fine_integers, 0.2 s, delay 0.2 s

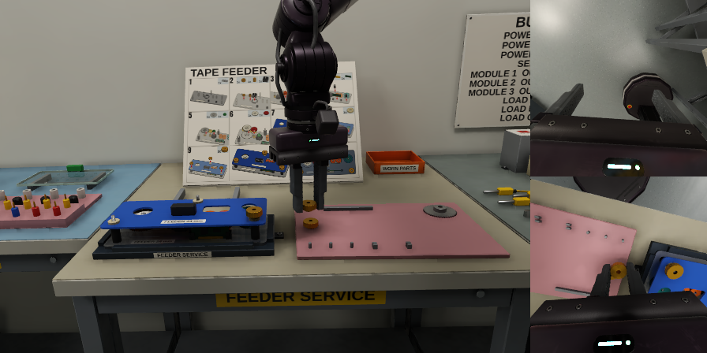R 323 -203 70, 0 0 -100, 55 83 0, 25. L 485 355 159, 0 0 -100, 0 -100 0, 110. Base. Camera -14 278 307, 63 -71 -31, -76 -65 -4
32281,-20300,6967,9046,30072,-12,2460,48537,35483,15864,31400,4,-27,11000,0,0,0

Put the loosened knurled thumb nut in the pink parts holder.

31527,-20645,2307,13274,28474,-29,0,48616,35508,15784,31404,3,-22,11000,-4,2,-2
